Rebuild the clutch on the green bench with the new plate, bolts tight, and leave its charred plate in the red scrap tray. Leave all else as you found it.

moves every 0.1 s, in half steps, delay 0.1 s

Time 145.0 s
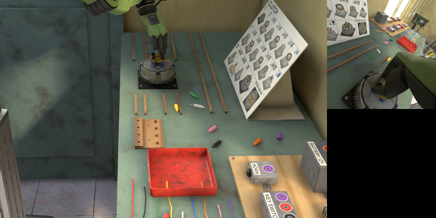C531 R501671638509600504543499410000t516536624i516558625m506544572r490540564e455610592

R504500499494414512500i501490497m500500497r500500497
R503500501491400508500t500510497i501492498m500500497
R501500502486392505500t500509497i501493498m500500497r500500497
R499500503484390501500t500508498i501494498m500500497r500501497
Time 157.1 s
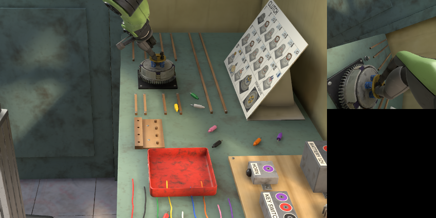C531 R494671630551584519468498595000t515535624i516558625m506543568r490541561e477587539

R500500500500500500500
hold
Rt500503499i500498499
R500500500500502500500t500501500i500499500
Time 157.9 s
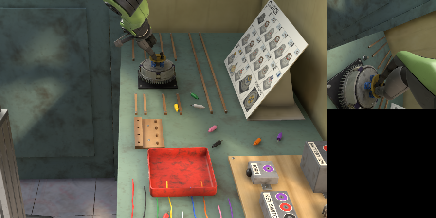C531 R494670630550586513478498598003t515534624i516559625m506544569r490541561e477587539

R507482510506596520500i499502500m500500501r500500502
R510488515509608520500m500500502r500499503
R514494517511608519500m500499503r500499504
R518496519515608521500i500501500m500499503
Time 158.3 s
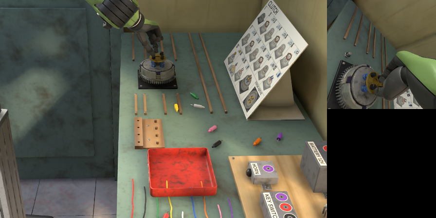C531 R495668631537592488545494589005t515532624i515561625m507544570r490540563e472597543

R521496517521608520500m500500502r500500502
R524496513526608516500m500501502
R522496511529608514500
R521496510530608508500
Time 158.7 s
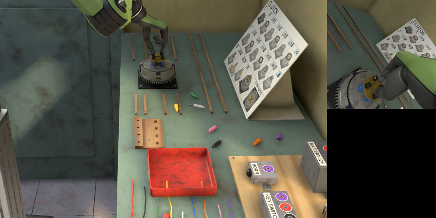C531 R498668634511598484595495532005t515532624i516562625m507543573r490540566e464609558

R517498507527610503500
R515498507523610501500
R512498506518610497500
R508504504513608494500
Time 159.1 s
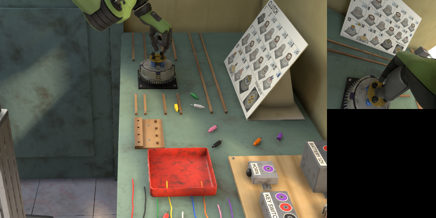C531 R501668637501600500584499446006t515532624i516562625m507544574r490540566e458612580

R504510502510604490500
R497516499510588486500
R496516498507564485500
R497510495505536489500
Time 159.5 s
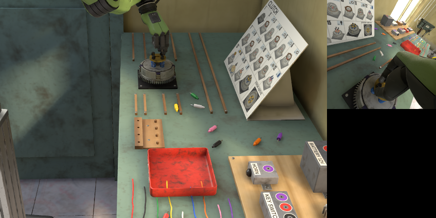C531 R501671638511599503536499407006t515532624i516562625m507544574r490540566e455609595

hold
hold
hold
Rt500503500i500497500
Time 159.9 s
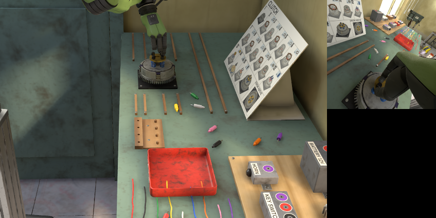C531 R501671638514599504531499405006t515532624i516562625m507544574r490540566e454609596

R500500500498496501500t501508498i501494498
R502500499498488504500t500503500i500498500
R502500499497476507500t500506498i501494498m500500499r500500499
R503500498495454511500t501514495i502487495m500500497r500500497
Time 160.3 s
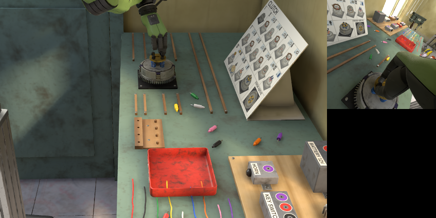C531 R501671638511599503536499407001t515535624i516559625m507544574r490540566e454609596

R504500499495432513500t502521492i503481492
R504498499494412512500t502519493i503483493m500500497r500500497
R503500501491398508500m500500497r500500497
R501500502486392505500t503518493i503485494m500500497
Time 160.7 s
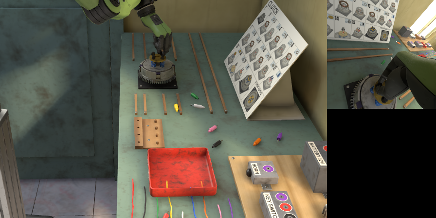C531 R502671638501600502578500437000t514536624i516556624m507544571r490540562e456612585

R501500504483390500500t503517494i502486495m500500497r500500497
R499500506478390496500t503516494i502487495m500500497
R498500504473390492500t503515494i502488495m500500497r500501497
R496502505468390488500t502513495i502490496m500500497
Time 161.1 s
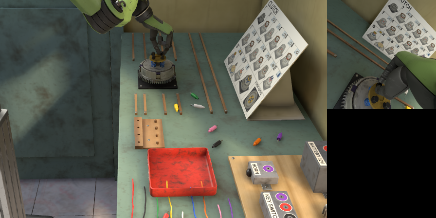C531 R502671638504599489599497511000t515536624i516557624m507544567r490540559e460612569

R493504505467392484500t501512496i501491497m500500497r500501498
R492504503469400480500i501491497r500501499
R494504502475412478500t501513495i501489496m500501498r500501499
R496502501485432481500t501512496i502489496r500501499
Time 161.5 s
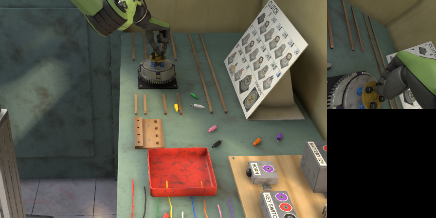C531 R501671638529593479566497575000t516537623i516557625m507544564r490542557e464609559

R497502499491452487500i502490496
R497502499495474493500
hold
Rt501513496i501489496r500501500
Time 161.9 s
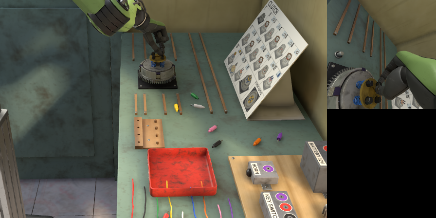C531 R501671638542589484540498592000t515537623i516557624m507545563r490543556e466606553

Rt502514495i502487495
Rt502511497i502490497
Rt501504499i501497499r500499500
R501500502t500499500i500501500
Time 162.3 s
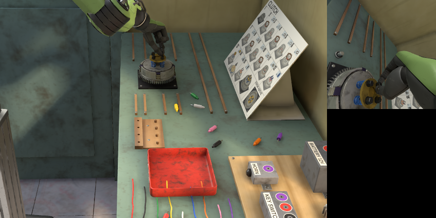C531 R501671638542589484540498591000t515537624i517557625m507545563r490544556e466606553

Rt500498500i500502500
Rt500498500i500502500
hold
hold
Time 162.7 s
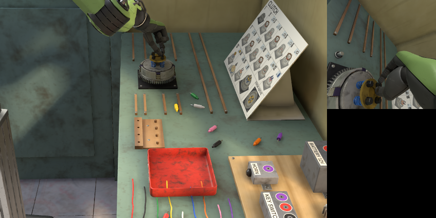C531 R501671638542589484540498591004t515534624i517560625m507545563r490542556e466607553

hold
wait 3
R500494500500500500500
R500490500502500499500
R499486498
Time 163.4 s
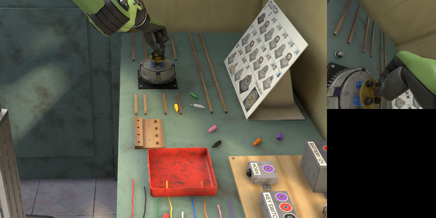C531 R501671638542589484541497591004t515534624i517560625m507545563r490542556e466606553

R499486498500506500500
R500486500503524505500t500498500i499501500m500499503r500499503
R502488503511544512500i499502500m500499504r500499505
R507492500518572519500t500497500m499499508r500498507
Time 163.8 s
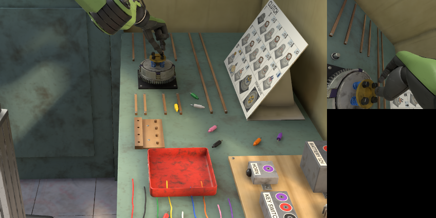C531 R501668638539590482550496586005t515533624i516561625m507545564r490542557e466606555

R508498494525596522500i499502501r500499506
R508498487530608518500r500499505
R508498480531610513500m500500502
R507496475526612506500m500500502
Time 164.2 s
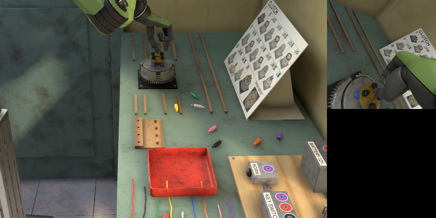C531 R501668637515597481590495544008t515530624i515564626m506544571r490540564e464609562

R503498473524612500500m500500502
R502498474524612493500m500500502
R500500476527610486500m500500502
R499504481528610478500
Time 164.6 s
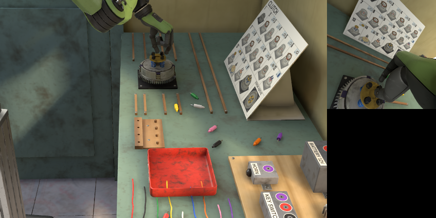C531 R502668632503600496590495456008t515530624i515563626m506543573r490540566e459612574

R497512485528606473500
R496516491523588474500
R495516496517566479500
R497510499509536489500
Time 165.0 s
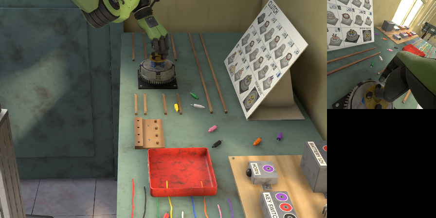C531 R502670630519598506545497411008t515530624i515563626m506543574r490540566e456613581

hold
hold
R502500499500500500500
hold
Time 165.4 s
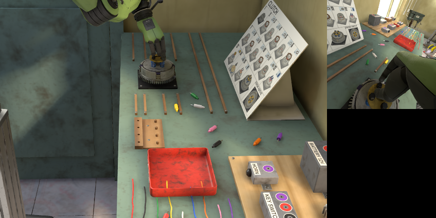C531 R502671630525597506531498405008t515530624i515563626m506543574r490540566e455613584

R500500500
Rt500503501i501495500
R497498499
R497498499500498500500t500504500
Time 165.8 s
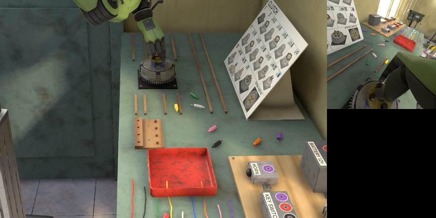C531 R502672630525597506530498405007t515531624i515562626m506543574r490540566e455613584

Rt500504499i500495499
R500500500500496500500t500502500i500499500
R501498502498490504500t500501500
R503498501496478508500
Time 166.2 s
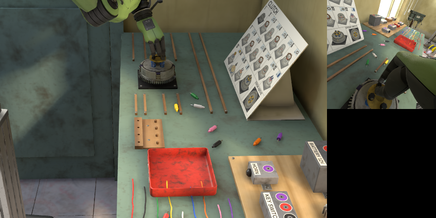C531 R501671630525597507532498405002t515534624i516558626m506544574r490540566e455613584

R504498499490456514500i500500499
R504500499484434519500i500499499
R506498501475414524500t500501500
R505498504470402523500
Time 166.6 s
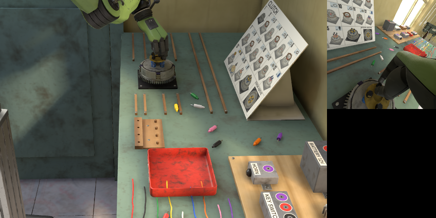C531 R502671630514599506558496419002t515534625i516559625m506544574r490540566e457613579

R503500505468396520500
R501500504469392514500t500503499
R499500506469392507500t499503499
R496502505471392501500
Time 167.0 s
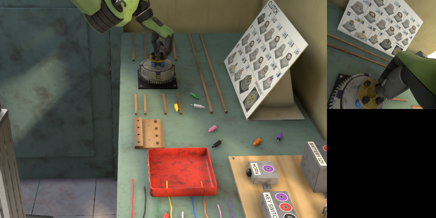C531 R502671630502599488598496479002t515534625i516558625m506544574r490540566e461612569

R495502503474392494500
R494502502476392490500t499503499
R493502500480394485500
R492504498485394481500t499504499
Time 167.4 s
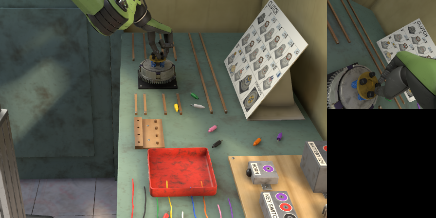C531 R502671630523594476578496562002t516534625i516559625m506544574r490540566e466606553

R492504496488392479500
R494504495491392480500
R495504493494400480500
R497502492497410482500t499504499
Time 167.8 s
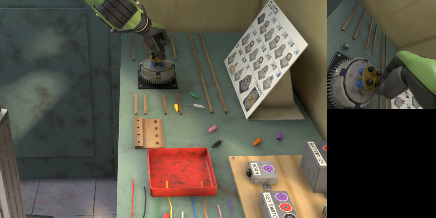C531 R502671630547588493522496597002t515534625i516559625m506544574r490540566e472596544

R498502494501432487500t499504499
R499500496503454493500t499504499
R501500497502476496500t499504499i500499501
hold
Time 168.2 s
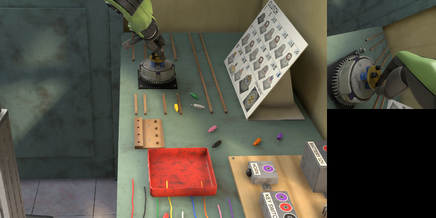C531 R501671630552583519469497595001t515535624i516559625m506544574r490540566e478586540

Ri500499500
hold
Rt499501499i499502499
R499498503t499499499i499503499
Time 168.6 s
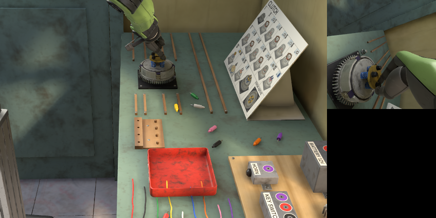C531 R501671630552583520468497595001t514535624i516559626m506544574r490540566e478586540

R499496503498506501500t500499499
R499490506498522504500t500499500
R499486506498544508500t500499500i500501500
R498482508502572513500
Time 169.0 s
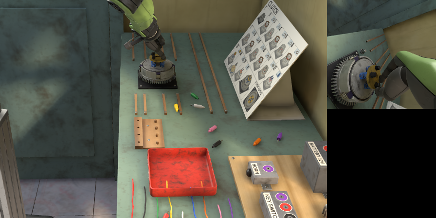C531 R502670630552584516474497597004t514533624i515561625m506544574r490540566e478586541

R500484510505594518500t501499500
R496488512509606520500
R496494515513608523500
R496496515517608525500
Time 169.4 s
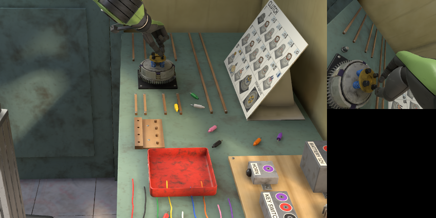C531 R500668631540591486544494590005t515532624i516561625m506544574r490540566e470601548

R495498513522608524500
R492496510529606521500
R493496507533606516500
R492496506532608512500
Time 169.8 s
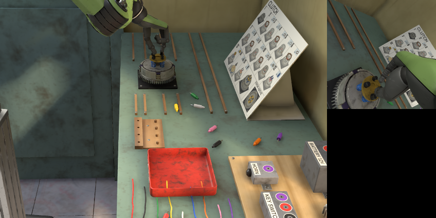C531 R498668634514597482591495542005t515532624i516561625m506544574r490540566e464609558

R489498505530610508500
R489498505522610504500
R490500507514608500500
R492506506509608496500
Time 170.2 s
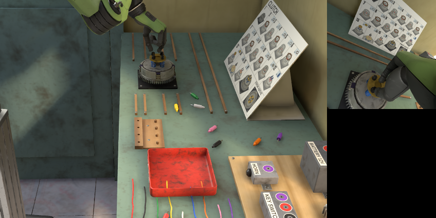C531 R495668636500600499594500465005t515532624i516561625m506544574r490540566e458613572

R492512503508606490500
R493516500509588484500
R495516496511564480500
R498510494509534484500
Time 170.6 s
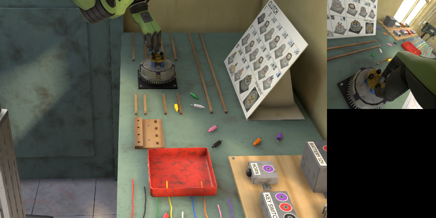C531 R493671638509599504542499409005t515532624i516562625m506544574r490540566e452613591

hold
hold
hold
R498500501t500503500i500497500
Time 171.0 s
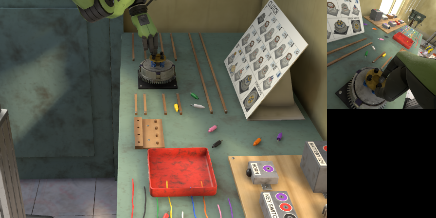C531 R494671637515599506533500406005t515532624i516562625m506544574r490540566e452613591

R498500501498498501500t500504499i500496499
R500500500496490505500t501515495i502485495m500500497r500501498
R503500501495476511500t500502500i500498500m500499500r500500501
R503500501491454516500t501510497i502489496m500500498r500500499
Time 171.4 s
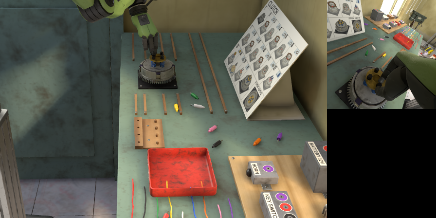C531 R494671637512599505538500407000t515536623i516557624m506544573r490541565e452613590

R504500499491434518500t503520492i504480491m500500497r500500497
R504500499495414513500t503523490i505477489m500500497r500500497
R503500501497400507500t502521492i502480491m500500497r500500497
R503498501497392502500t504519493i501481492m500500497r500500497
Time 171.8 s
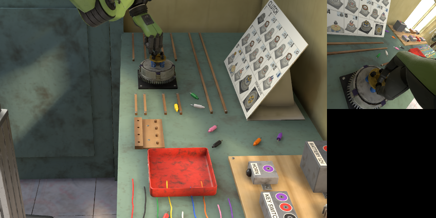C531 R494671637500600502572501431000t514537623i518556624m506543570r490540563e454614583

R501498502493392497500t504519493i501483493m500500497
R500498507487392495500t508515494i494488494m500500497r500500497
R498500508479392490500t510511496i493492496m500500497r500501497
R495500503474392487500t511509497i499494497m500500497
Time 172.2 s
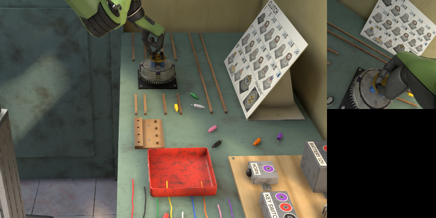C531 R494671637502600494599499510000t512536623i517555624m506543566r490540559e460612562

R492500503470394482500t508509498i501496499r500501498
R492502503470394477500t505508497m500501498r500501499
R491502504472394471500t501510497i501491497
R491504501478394469500m500501499r500501499
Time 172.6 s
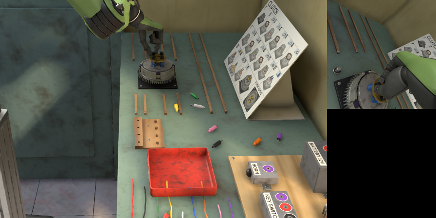C531 R494671637522596484571496570000t519536624i516558625m506544564r490542557e463610555

R492504498486396466500t499510497i501489496
R493504493496402469500t500511497
R494504492501412473500
R495504493504434481500
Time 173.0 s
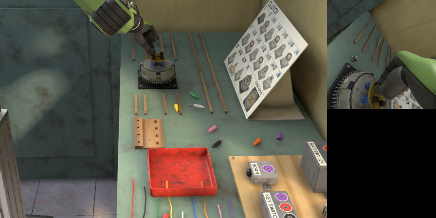C531 R493671637551586501504496600000t518536624i516557625m506545563r490543556e468602544

R498504497504454488500
R499502498503476493500t500510497i501491497
Rt500509497i501492497
hold
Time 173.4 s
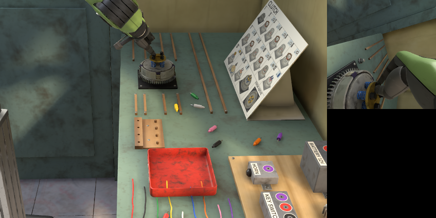C531 R493671637556580523468496595000t517536624i516557625m506545563r490543556e472596541

Rt500508498i501493498
Rt501506498i501495498
Rt500502499i500498499
R498498501499506503500t500499500i500501500
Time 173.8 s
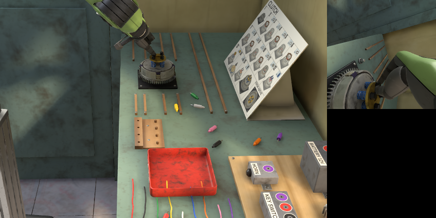C531 R493671637556580523468496595001t516535624i516557625m506545563r490543556e472596541

R501492504497522507500t500498500i500502500
R502484506496544512500
R503480508498572521500
R503482505502594528500m500500502r500499502
